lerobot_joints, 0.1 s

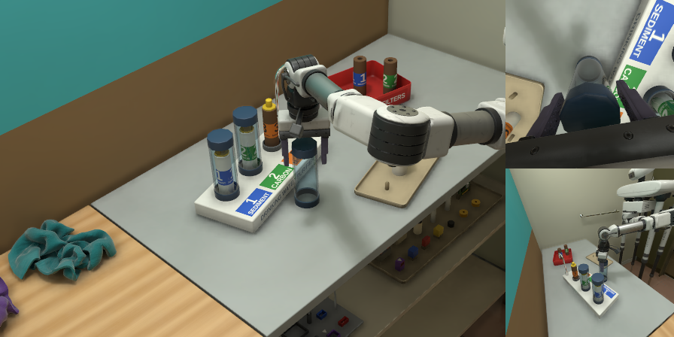R joints -81 106 94 109 77 80 -162, 668 212 971, 2 0 -100, 70 71 1, 74. Torso joints 665. Base. Camera -278 1194 1949, 61 -53 -59, -70 -71 -8
{"j1.pos": -80.9, "j2.pos": 106.1, "j3.pos": 94.4, "j4.pos": 108.8, "j5.pos": 76.6, "j6.pos": 80.2, "j7.pos": -161.7, "grip.pos": 67, "t1.pos": 665.5, "forward.pos": 0.0, "left.pos": 0.0, "turn_left.pos": 0.0}

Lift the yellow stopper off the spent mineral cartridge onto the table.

{"j1.pos": -81.1, "j2.pos": 106.6, "j3.pos": 93.7, "j4.pos": 108.6, "j5.pos": 75.9, "j6.pos": 80.7, "j7.pos": -161.5, "grip.pos": 67, "t1.pos": 665.5, "forward.pos": 0.1, "left.pos": -0.1, "turn_left.pos": 0.0}
